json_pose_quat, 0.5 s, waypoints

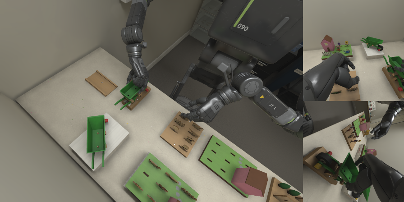R 327 -322 907, 56 -9 -82, 16 99 0, 37, tips 15 11 124, 15 80 126, 7 45 63, -10 43 56, -22 42 51. L 346 -71 972, 1 -56 -83, -100 -1 0, 15, tips 15 -26 124, 15 -68 126, 6 -44 74, -10 -40 66, -22 -39 59. Base. Camera 649 -136 1457, -47 -13 -87, -48 87 13
{"right": {"position": [0.327, -0.322, 0.907], "rotation": [0.296, 0.078, 0.952, -0.024], "gripper": 0.037, "thumb": [0.015, 0.011, 0.124], "index": [0.015, 0.080, 0.126], "middle": [0.007, 0.045, 0.063], "ring": [-0.010, 0.043, 0.056], "little": [-0.022, 0.042, 0.051]}, "left": {"position": [0.346, -0.071, 0.972], "rotation": [0.205, 0.678, -0.674, 0.208], "gripper": 0.015, "thumb": [0.015, -0.026, 0.124], "index": [0.015, -0.068, 0.126], "middle": [0.006, -0.044, 0.074], "ring": [-0.010, -0.040, 0.066], "little": [-0.022, -0.039, 0.059]}, "base": [0.000, 0.000, 0.000]}

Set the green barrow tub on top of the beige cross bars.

{"right": {"position": [0.326, -0.321, 0.906], "rotation": [0.296, 0.078, 0.952, -0.025], "gripper": 0.022, "thumb": [0.015, 0.023, 0.123], "index": [0.016, 0.068, 0.124], "little": [-0.021, 0.042, 0.051]}, "left": {"thumb": [0.015, -0.025, 0.124], "ring": [-0.010, -0.041, 0.066], "little": [-0.021, -0.039, 0.059]}}
